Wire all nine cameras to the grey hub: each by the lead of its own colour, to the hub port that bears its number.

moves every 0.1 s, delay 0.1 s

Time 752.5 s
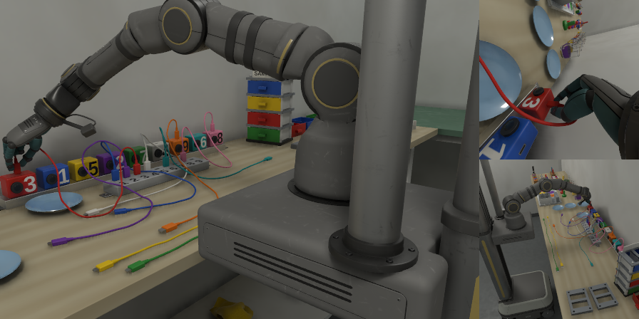C515 R388559460460586531436498423002t509531603i513554606m506537553e483491429

R514471490t500497500i500503500
R520458485i500503499
R524448481t501497500i500501499m500500502
R526445480t502497501i500499499m500500505
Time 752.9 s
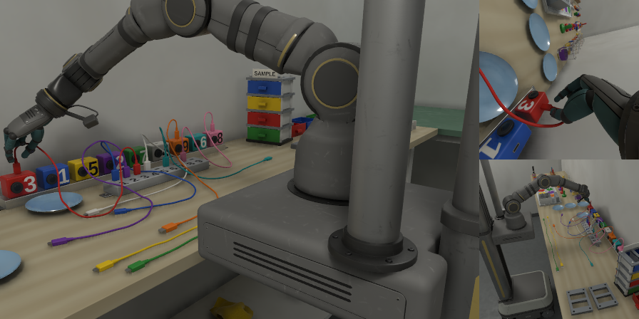C515 R391553458460586532436498423006t509528603i513556606m506537553e486482427

R523453483t503497501m499500507e526459485
R518464487
R511478493i500499500m500500504
Rm500500502
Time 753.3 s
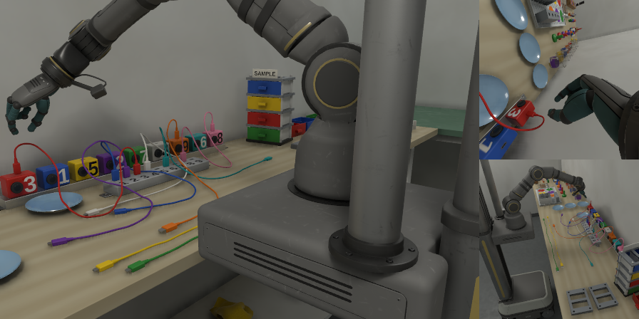C515 R398538452460586532436498423009t512525604i513556605m505536559e494468422

Rm500500502
hold
hold
B500499500
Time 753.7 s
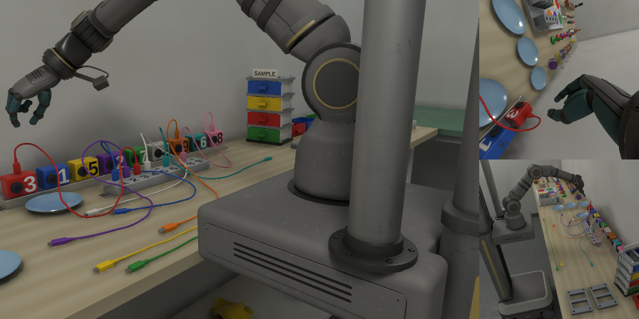C515 R399535451460586532436499423009t512525604i513555605m505536562e495466421

B500492500
B500481500
B501476500
B501482500
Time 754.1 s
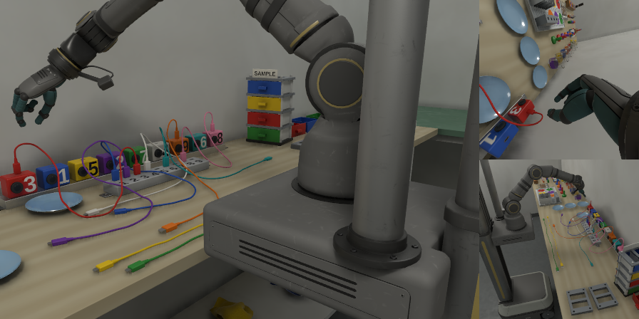C515 R402535455460586532436499423009t512525604i513555605m505536562e497466423

hold
hold
hold
hold
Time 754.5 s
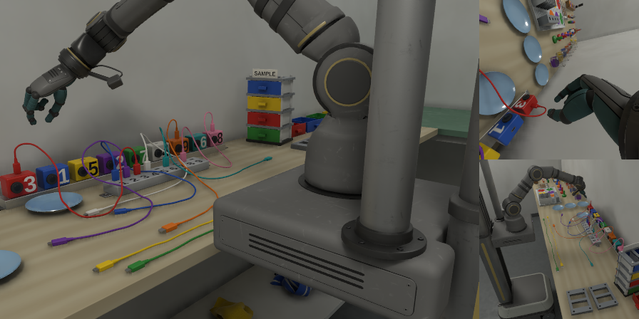C515 R403535457460586532436499423009t512525604i513555605m505536562e500466427

hold
hold
Rt501498500i500501500
R502500498497503500500
R505501495493506500500
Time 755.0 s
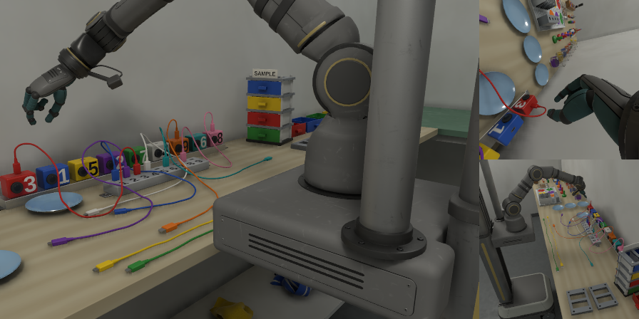C515 R404535457460586531435498424010t513523604i513556605m505536562e500466427

R509502490487512501500
R514504485481517501500
R517506481475522501500
R520506478472526501500
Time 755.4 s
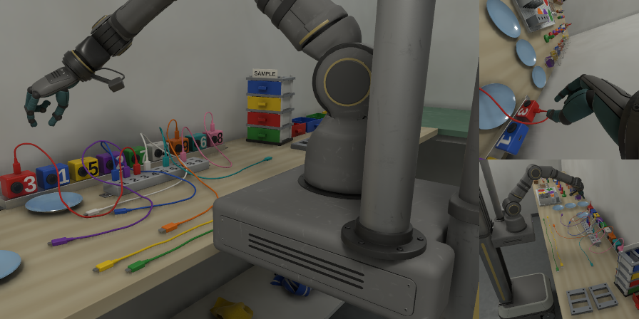C515 R406536454463590524427488433011t513523604i513556605m505536562e502464426

R521507476470528502500
R523508475469528502500
R523509475469528502500
R523510474469528502500
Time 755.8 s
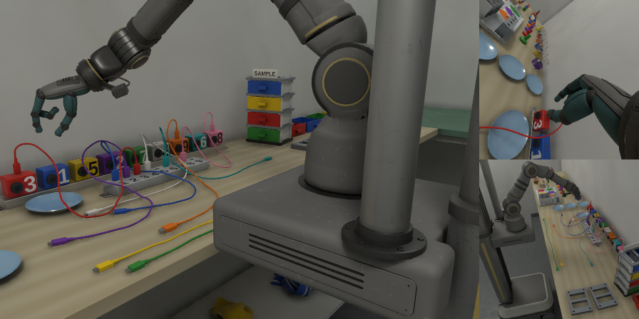C515 R413538446466594505412470464011t513523604i513556605m505536562e508459425

R523510475470528503500
R523511475470527503500
R523512475470527504500
R522513475470526504500
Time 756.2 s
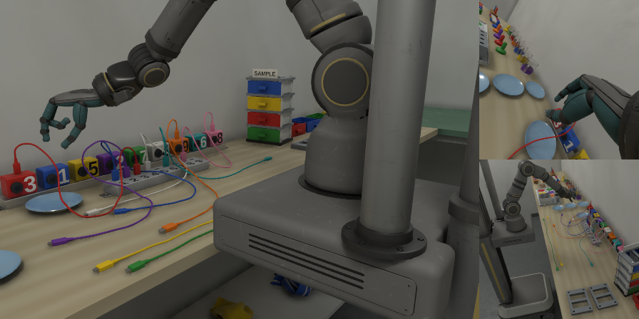C515 R419541437461591486408461502011t513523604i513556605m505536562e513456423

R521515475470525504500
R520517475471525504500
R519520475471524505500
R517522475471524505500
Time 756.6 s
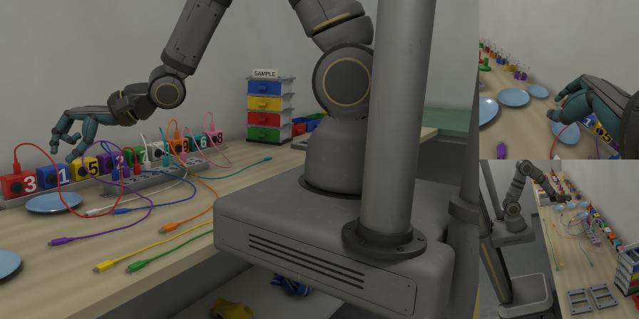C515 R426546428452582469415464538011t513523604i513556605m505536562e514454421

R516524476471523505500
R514526477471523504500
R513528478471523504500
R512531479472522504500
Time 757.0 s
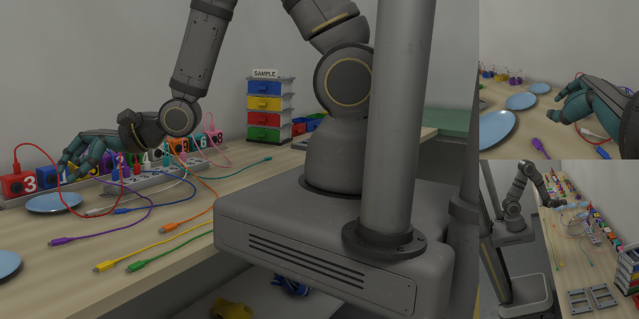C515 R430553420439568459430477567011t513523604i513556605m505536562e510457420

R510534482475519504500
R509536485478516504500
R506536489484512503500
R504534493489508502500
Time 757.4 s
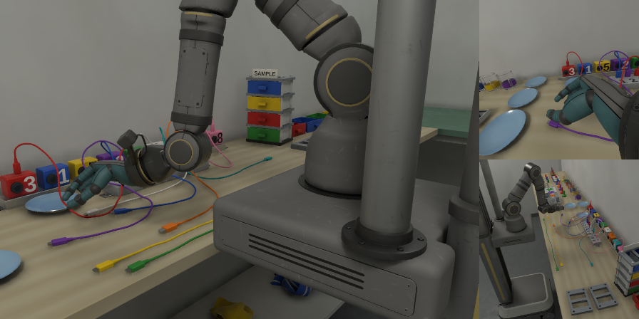C515 R432562414428554457446494584011t513523604i513556605m505536562e500464421

R502527496
R501519499e486518500
R501511500
hold
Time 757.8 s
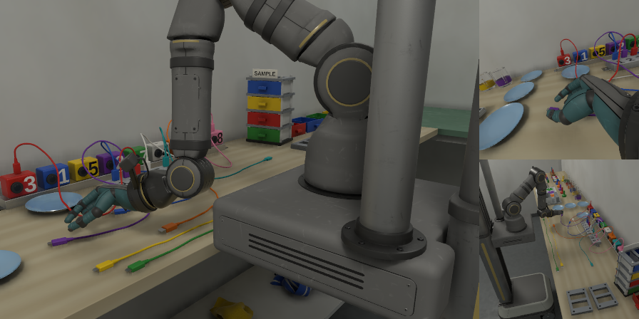C515 R433571413425550457450500587011t513523604i513556605m505536562e493473423

hold
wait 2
R498502501t500502500i500498500
R495505503t500506499i500494499m500500498
R491509504500499500500t500500501i499500500m500500501
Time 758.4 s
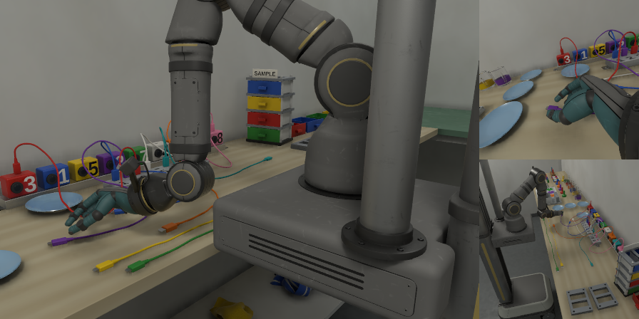C515 R433572413425550457450500587010t513523604i513556605m505536562e492474423

R488512505m500500501
R489514505m500500501
R491514504500499500500t500499500i500501500
R495512503
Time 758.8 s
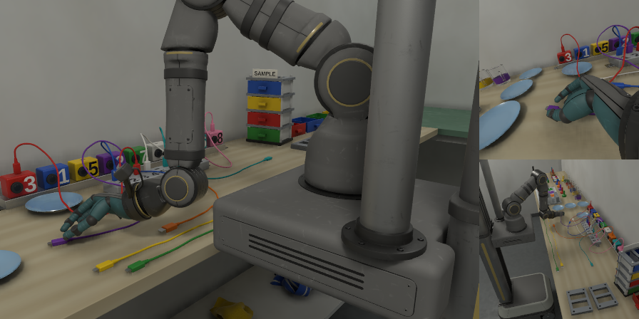C515 R430575414425550456449500586010t513523605i513555605m505536563e490478424

R497509501
R499505501
R500503500
hold
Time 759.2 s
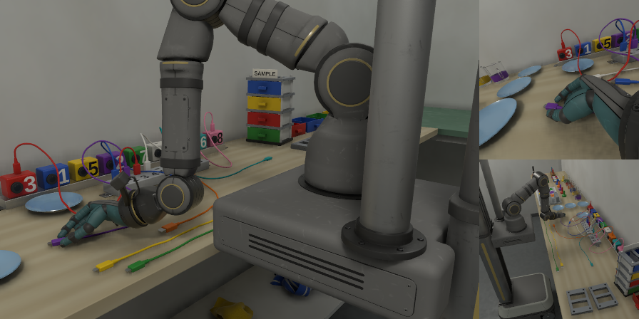C515 R428578414425550456449500586010t514523605i513555605m505536563e488481424

hold
Rt498500500
hold
Rt498503500i499498500
R500501500t499505500i500496500
R499501500t499506500
Rt499506500i500495500
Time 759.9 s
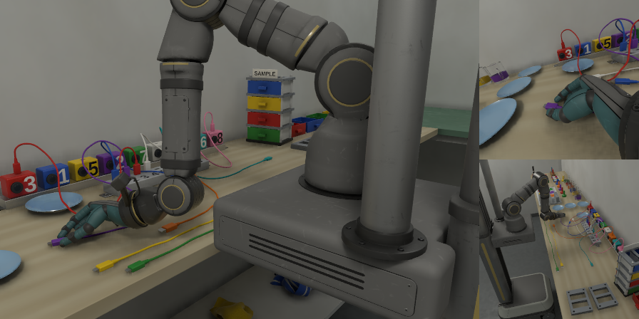C515 R428578414425550456449499586008t514525605i513555605m505536563e488481424

Rt498506500i500495500
R500499499
R500495500t499505498i500495498m500500499
R501485502503498501500t500509496i501491496m500500498
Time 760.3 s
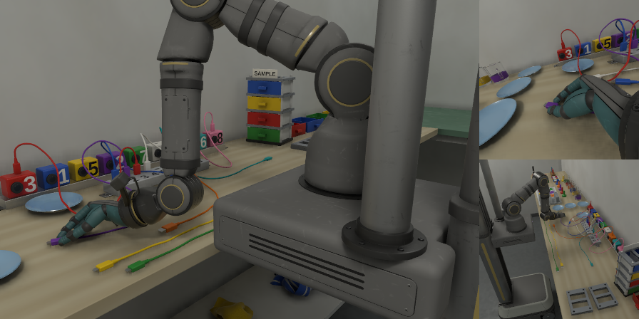C515 R428578414425550456449500586002t514529606i513552606m505536563e488481424

R502473506507495502500t501510496i502490496m500500497
R505459513513490504500t501506498i501495499
R507451520520486506500t500505498i500496499m500500497
R511447529526482508500
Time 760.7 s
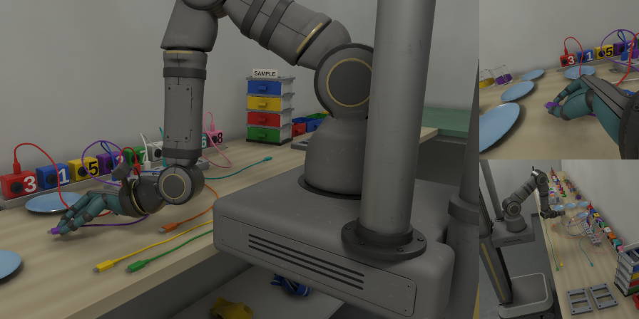C515 R429572415426551456445494584002t514530605i513551605m505537560e491475424

R513447535530480509500m500500497
R515449540532479509500t500505499
R516451543533480508500
R515454545534481507500t501506498i501494498
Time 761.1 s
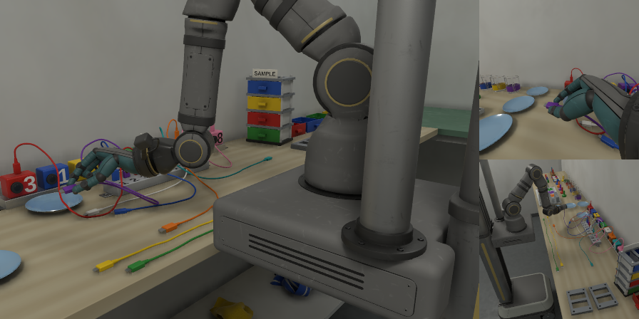C515 R432556425430558458432466565002t513530604i513551605m505537557e501464424

R514457547535482506500t501505499i501495499
R511462550535482504500
R509467554536483502500t500505499
R504474557536483500500
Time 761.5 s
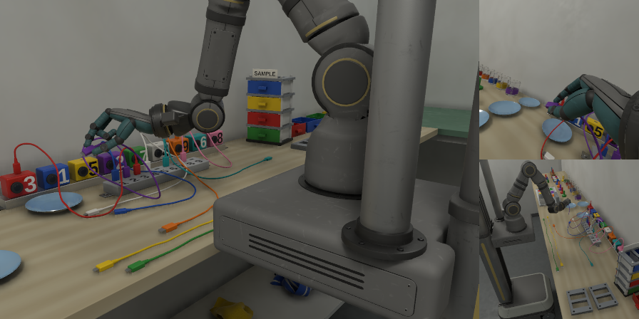C515 R436543439434567467425443534002t514529605i513551606m505537556e511457426

R501480560536484498500t500506498
R498486562536484496500t500507498i501493498e495506510
R496489563536484495500t500508497i501492497m500501498
R494493563536483493500t500509497i501491497
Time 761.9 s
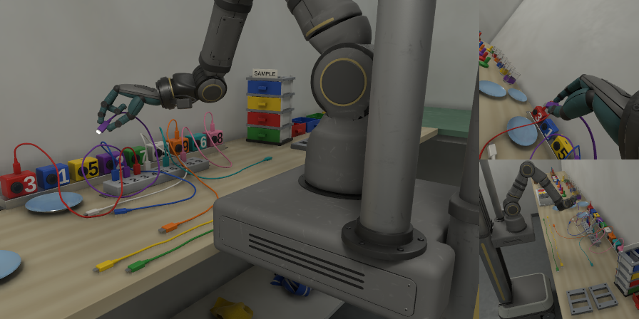C515 R437536458439577484422437497002t514530605i513551606m505537556e514456428

R492495563535482491500i501490497m500500498
R490500562535482489500t501511496i502490496m500500498
R488505560535482488500
R485515555534481487500
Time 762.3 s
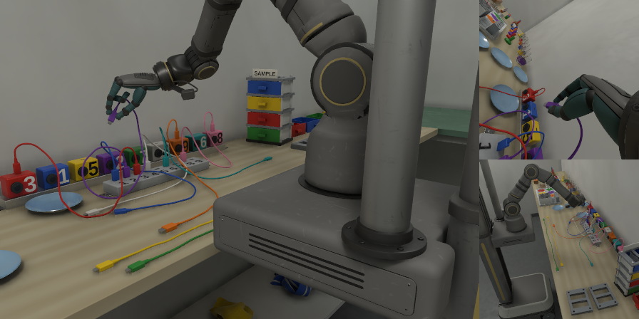C515 R435534477447584503422452460001t514530604i513551605m506537554e509462433

R481524549533480486500
R478534540530481487500
R477540532526483489500
R479540524518488492500
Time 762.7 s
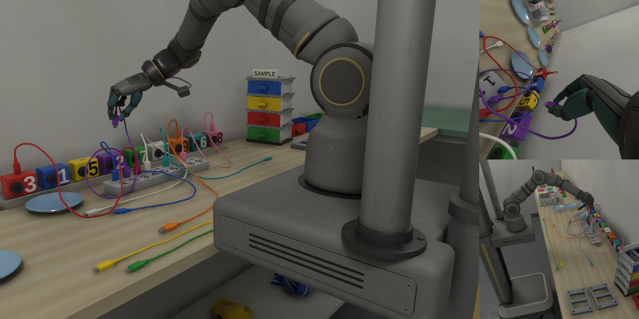C515 R430541494456587523429482432001t514530604i514551605m506537553e502473440

R482536518512492495500
R487527512
R491518508
Rt501508498i501491498
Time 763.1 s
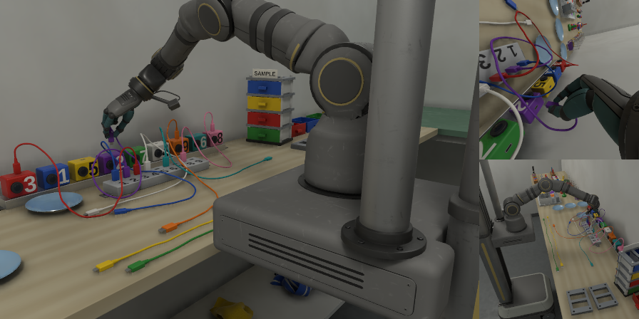C515 R424552501459585533436499423001t514531604i514551605m506537553e497485445

R498504502t500505499i500494499
Rt500504499i500495499m500500501
Rm500500502
hold
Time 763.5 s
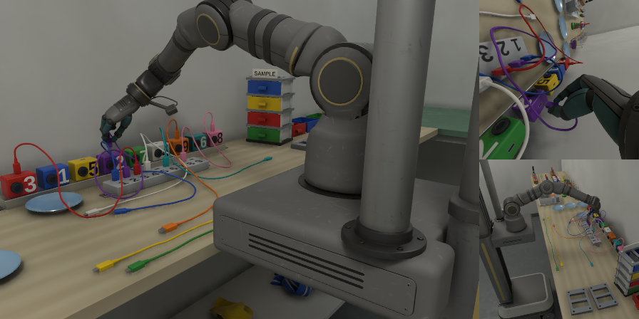C515 R423555502459585533437500423002t514530605i513551606m506537553e496488446

Rm500500502
hold
R501499499502499502500i501494498
R502498497504497503500t501505498
R503499496505496504500
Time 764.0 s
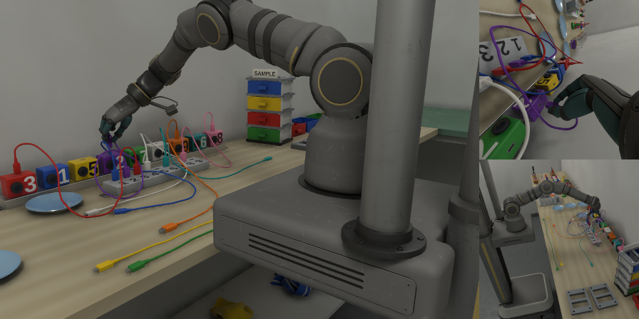C515 R423555502458584534437500423002t514529605i513551605m506537556e496488446

R503500496505496503500
R502503497
R501506498502499501500
R501507499
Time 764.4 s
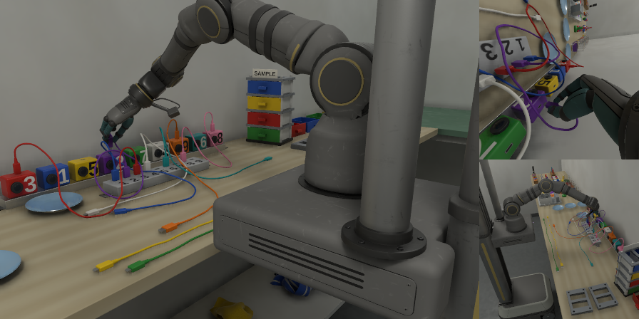C515 R423555501454581536440502420002t514529604i513551605m506537556e496485445

R501506500
R500503503
R498501506
R498500508
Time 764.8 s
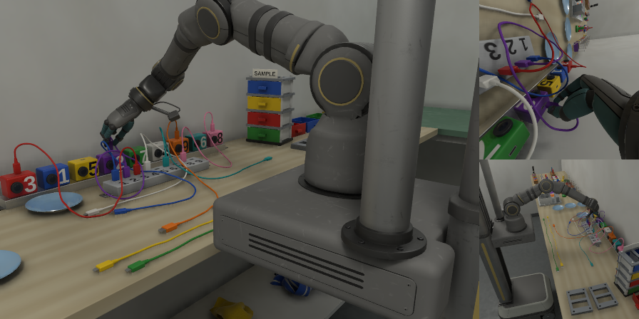C515 R423557501454581537440502420002t514529604i513551605m506537556e496486445

R498500507
R499500504
R500499500
hold
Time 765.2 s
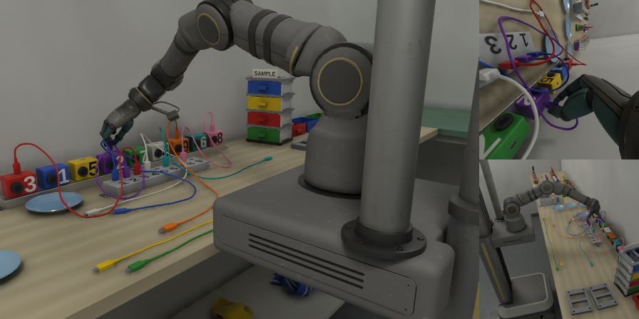C515 R423557503454581537440502420002t514529604i513551605m506537556e496488446

Rt499506499
R500501500
R500502500
R500504500
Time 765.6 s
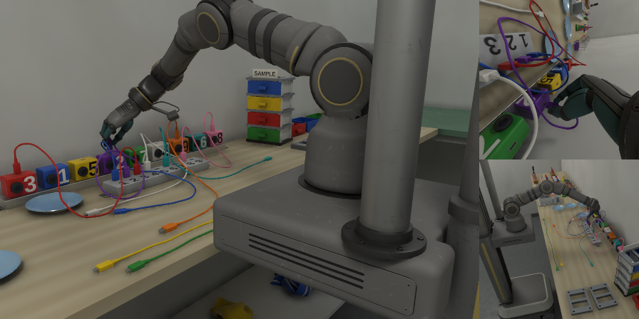C515 R423557502454581537440502420002t514529605i513551605m506537556e496488446

R500504500
R501503501499500501500
R501503502499501501500
R501502503498502502500t502506498i501494498m500500499
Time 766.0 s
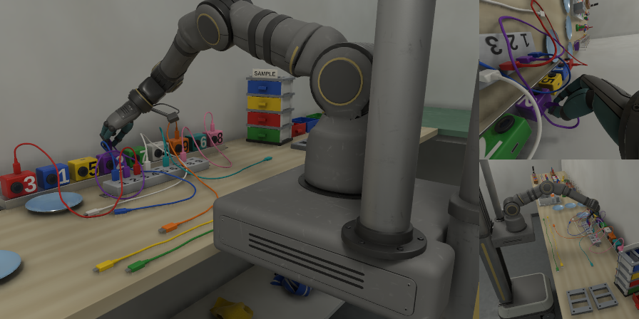C515 R423558502454581536440501420002t513529605i513551605m506537556e496488446

R501502502t502508498i501492498
R501502500498502501500t502509497i502491497m500500498
R500502497498501501500t501510497i501490497
R499502496498501501500t501511496i502489496
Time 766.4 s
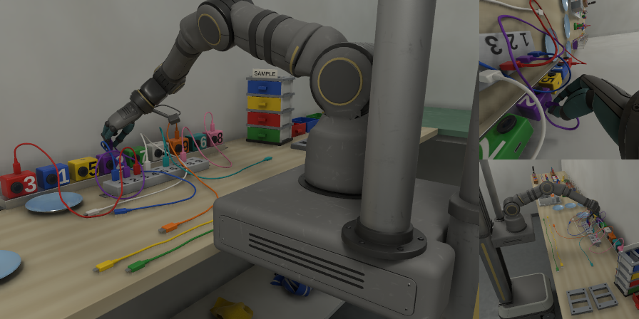C515 R423558503453581536438499422002t514530605i513551605m506537554e496489447

R499502497498501501500t501512496i502488496
R499502501t502512496m500501499
R499502504499502501500
hold
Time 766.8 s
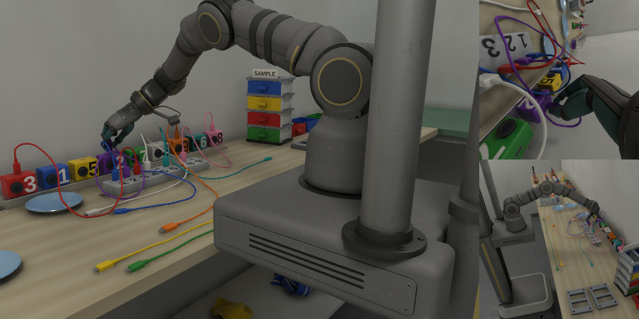C515 R423558502453581535437497422002t513530604i513551605m506538553e497488447

R500503502499501501500
R500503500499501501500
hold
hold
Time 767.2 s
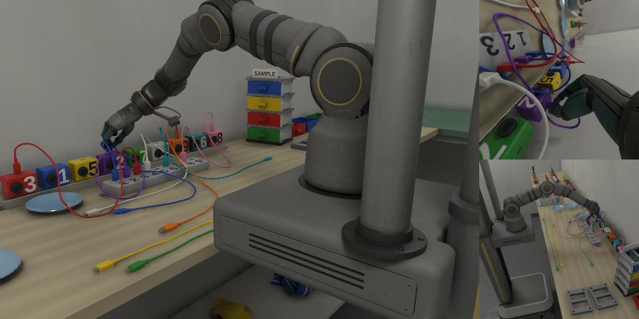C515 R423559503452581535436496423002t513530604i513551605m506538553e497489447

R500502500
hold
hold
R501502500499501500500t503514495i502486495
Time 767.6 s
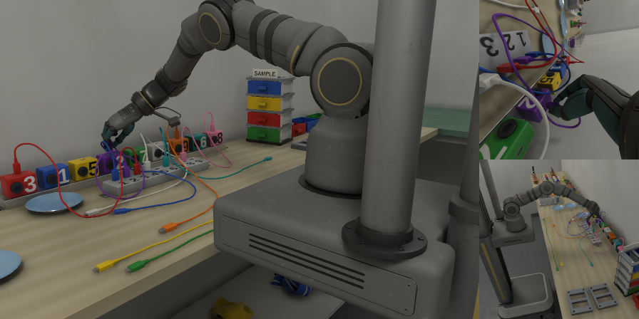C515 R423559502452580535436495423002t513530604i513551605m506538553e497488447

R502503499t504515494i503485494
R502503499498502501500
hold
R498503501498502501500
